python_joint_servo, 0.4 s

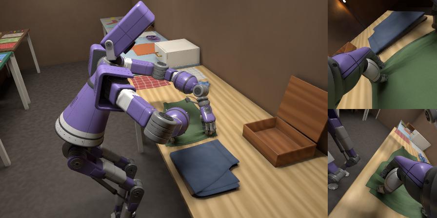R joints 102 75 -105 131 91 -39 -45, 311 -162 18, 0 0 -100, 1 100 0, 20, tips 15 24 124, 21 58 125, 4 60 125, -13 58 122. L joints 103 2 -93 62 100 -47 -39, 514 -166 19, 0 -1 -100, 1 100 -1, 18, tips 15 -29 125, 21 -62 126, 4 -62 125, -13 -59 122. Torso joints 385. Base. Camera -20 -1213 820, 24 84 -49, 95 -31 -5
right.servo_j([1.774, 1.311, -1.832, 2.282, 1.590, -0.674, -0.783])
right.gripper.move(0.020)
right.move_thumb(0.015, 0.024, 0.124)
right.move_index(0.021, 0.058, 0.125)
right.move_middle(0.004, 0.060, 0.125)
right.move_ring(-0.013, 0.058, 0.122)
left.servo_j([1.797, 0.037, -1.629, 1.089, 1.742, -0.825, -0.684])
left.gripper.move(0.018)
left.move_thumb(0.015, -0.029, 0.125)
left.move_index(0.021, -0.062, 0.126)
left.move_middle(0.004, -0.062, 0.125)
left.move_ring(-0.013, -0.059, 0.122)
torso.move(0.385)
base.move(0.000, 0.000, 0.000)

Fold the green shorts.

right.servo_j([1.769, 1.297, -1.833, 2.280, 1.577, -0.668, -0.766])
right.gripper.move(0.000)
right.move_thumb(0.015, 0.035, 0.124)
right.move_index(0.021, 0.049, 0.125)
right.move_middle(0.004, 0.052, 0.125)
right.move_ring(-0.013, 0.050, 0.122)
left.servo_j([1.793, 0.050, -1.629, 1.099, 1.740, -0.827, -0.688])
left.gripper.move(0.000)
left.move_thumb(0.015, -0.037, 0.125)
left.move_index(0.021, -0.051, 0.125)
left.move_middle(0.004, -0.055, 0.126)
left.move_ring(-0.013, -0.051, 0.122)
